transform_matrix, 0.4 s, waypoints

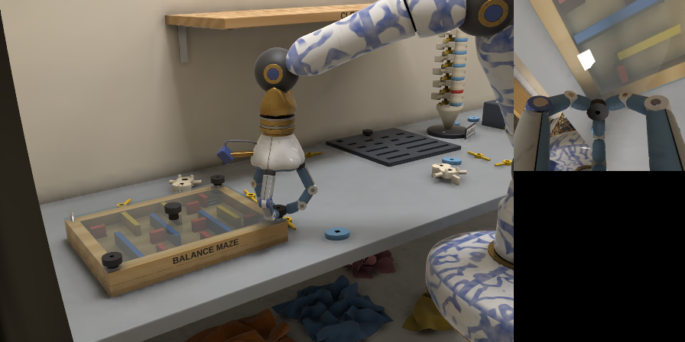R 289 415 52, 0 1 -100, 59 -81 -1, 24, tips 0 -22 132, 17 8 132, -17 9 131. Base. Camera -462 912 433, 81 -49 -32, -53 -85 -3
matrix: 0.807 0.590 0.000 0.289 0.590 -0.807 0.010 0.415 0.006 -0.008 -1.000 0.052; gripper: 0.024; thumb: 0.000 -0.022 0.132; index: 0.017 0.008 0.132; middle: -0.017 0.009 0.131
base: 0.000 0.000 0.000

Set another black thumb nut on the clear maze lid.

matrix: 0.968 -0.252 0.002 0.287 -0.252 -0.968 0.008 0.414 0.000 -0.008 -1.000 0.050; gripper: 0.009; thumb: 0.000 -0.018 0.130; index: 0.013 0.007 0.130; middle: -0.014 0.005 0.130
